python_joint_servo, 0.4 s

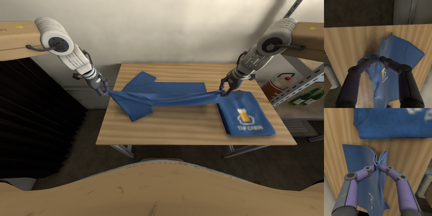R joints 102 39 -112 89 -68 0 -40, 480 -324 194, 20 0 -98, -98 1 -20, 1, tips 0 -10 144, 0 7 144. L joints 102 36 -112 89 -68 0 -37, 482 303 196, 20 0 -98, 98 -1 20, 0, tips 0 10 144, 0 -6 144. Torso joints 590. Base. Head 0 57. Camera 88 0 645, 54 0 -84, 0 -100 0
right.servo_j([1.774, 0.689, -1.950, 1.554, -1.185, -0.003, -0.699])
right.gripper.move(0.001)
right.move_thumb(0.000, -0.010, 0.144)
right.move_index(0.000, 0.007, 0.144)
left.servo_j([1.777, 0.636, -1.951, 1.557, -1.185, -0.001, -0.654])
left.gripper.move(0.000)
left.move_thumb(0.000, 0.010, 0.144)
left.move_index(0.000, -0.006, 0.144)
torso.move(0.590)
base.move(0.000, 0.000, 0.000)
head.move(0.000, 1.000)

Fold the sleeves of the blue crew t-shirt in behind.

right.servo_j([1.847, 0.755, -1.912, 1.695, -1.232, -0.043, -0.634])
right.gripper.move(0.000)
right.move_thumb(0.000, 0.010, 0.133)
right.move_index(0.000, -0.021, 0.126)
left.servo_j([1.847, 0.700, -1.913, 1.703, -1.229, -0.049, -0.578])
left.move_thumb(0.000, -0.009, 0.134)
left.move_index(0.000, 0.022, 0.126)
